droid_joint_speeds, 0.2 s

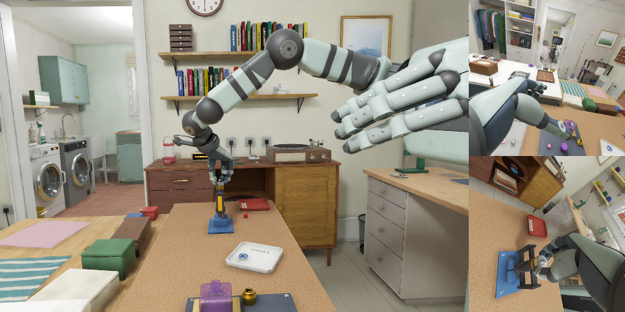R joints 113 0 -11 69 41 -66 101, 497 -382 141, 1 0 -100, -79 -62 -1, 21, tips 13 21 105, 20 54 105, 5 55 105, -8 34 55. L joints 130 103 68 144 39 6 -9, 419 221 330, 29 -83 -48, -95 -30 -4, 81, tips 13 10 103, 18 -89 104, 3 -89 105, -11 -90 102. Torso joints 783. Base. Camera 593 450 338, -17 -98 -14, -99 17 -2

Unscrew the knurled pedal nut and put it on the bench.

[0.62, -0.30, -0.06, 1.30, -0.65, 1.62, -0.83, 0.96, 0.003, 0.048, -0.011, -0.003, -0.019, -0.003, 0.002, -0.026, -0.006, 0.000, 0.000, -0.012, 0.04, -0.03, 0.08, -0.01, 0.08, -0.05, 0.09, 0.00, 0.000, 0.000, 0.000, 0.000, 0.000, 0.000, 0.000, 0.000, 0.000, 0.000, 0.000, 0.000, -0.025, 0.000, 0.000, 0.00]
